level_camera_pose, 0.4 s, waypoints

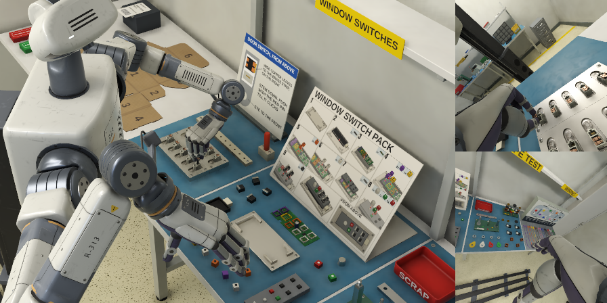R -36 847 782, 0 100 0, 100 0 -5, 96, tips 15 -12 123, 21 106 124, 4 106 125, -13 107 122, -28 104 102. L -87 1334 1632, -4 99 -9, 81 9 57, 0, tips 15 -36 125, 16 -56 126, 7 -44 70, -10 -41 63, -22 -40 56. Base. Camera 1392, 0 63 78, 100 0 0
R491712445500600500600500495096t500500500i500500500m500500500r500500500l500500500 L478833658496599491581509557000t500500500i500500500m500500500r500500500l500500500 B500500500

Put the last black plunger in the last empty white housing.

R491712446 L478837658496598479581515556000t500497499i501504499l501500500
